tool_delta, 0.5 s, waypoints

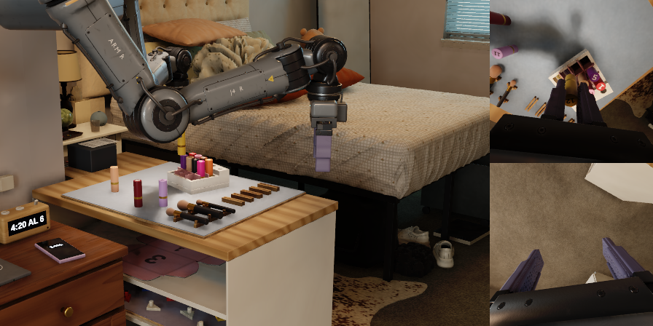R 155 382 1424, 0 100 0, 5 0 100, 94. L -191 479 2077, 0 100 1, 14 -1 99, 21. Base. Camera 1460, 0 27 96, 100 0 0

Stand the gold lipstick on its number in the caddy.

R500500500500500500500 L462474511501501501492 B500500500
